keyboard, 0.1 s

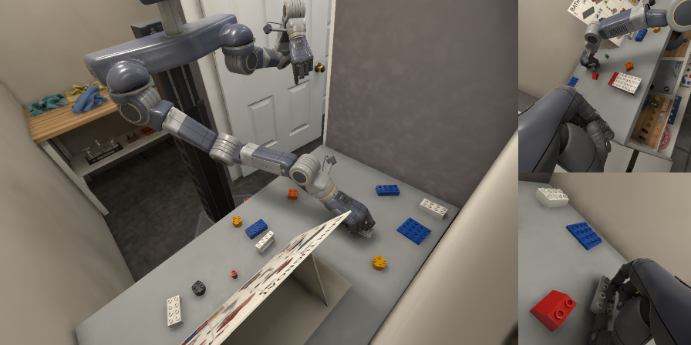R 201 640 418, 16 98 -12, 80 -20 -56, 12, tips 17 28 106, 17 65 107, 6 44 65, -10 41 58, -21 41 52. L 94 390 911, 0 100 0, -7 0 100, 0, tips 21 -44 80, 17 -48 125, 6 -43 75, -10 -41 66, -23 -38 59. Base. Camera 651, -9 67 73, 99 13 0

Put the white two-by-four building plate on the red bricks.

R> a3 r7 w5 q3 x12 ring 0 1 -1
